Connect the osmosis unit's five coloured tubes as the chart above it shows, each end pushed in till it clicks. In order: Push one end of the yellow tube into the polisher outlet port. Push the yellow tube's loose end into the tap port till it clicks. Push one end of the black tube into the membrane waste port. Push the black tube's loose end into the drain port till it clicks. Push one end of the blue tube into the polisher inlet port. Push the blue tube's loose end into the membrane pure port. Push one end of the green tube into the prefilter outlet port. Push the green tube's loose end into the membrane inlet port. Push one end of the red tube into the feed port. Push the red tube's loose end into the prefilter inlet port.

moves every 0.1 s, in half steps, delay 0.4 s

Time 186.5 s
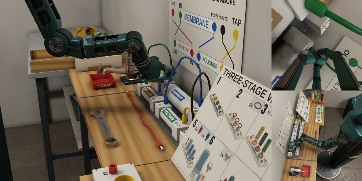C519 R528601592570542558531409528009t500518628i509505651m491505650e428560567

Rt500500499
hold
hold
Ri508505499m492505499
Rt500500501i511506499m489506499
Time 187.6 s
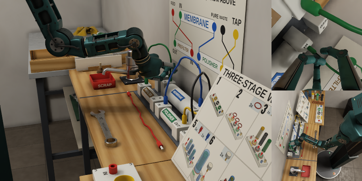C519 R527599592569544558533410528024t500518627i519511649m481511649e427560567

Ri498499500
Rt500499502
Rt500499502
Rt500500501
Rt500501497
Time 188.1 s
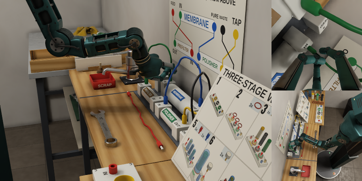C519 R527599592569544558533410528017t500517630i514508652m486508652e427560567

hold
R493494496
R476484480
R456472460t500500499
R434458442
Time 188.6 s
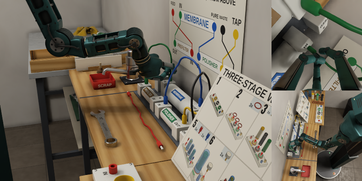C519 R527599592569544558533410528017t500518629i514508652m486508652e427560567

R421450433502504501500t500500501
R425450434510512506500
R443460445517520510500
R471478462525528516500t500499501
R494492477531534521500t500499501
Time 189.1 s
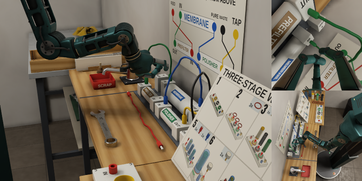C519 R514591580569544557534410528017t500518628i514508652m486508652e417562565

R504502484531538522500t500499502
R504506486532538524500t500500501
R503512489530536527500t500501498
R503514489530534527500
R502516491528534527500
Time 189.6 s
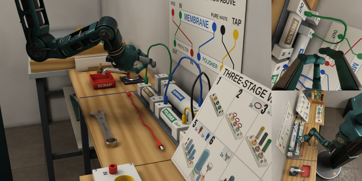C519 R507585571577543547550414496016t500517630i514508652m486508652e412563564

R500520494527534530500
R497522497528534532500
R494524500528532534500
R492524500526532534500t500500501
R490526501525532537500
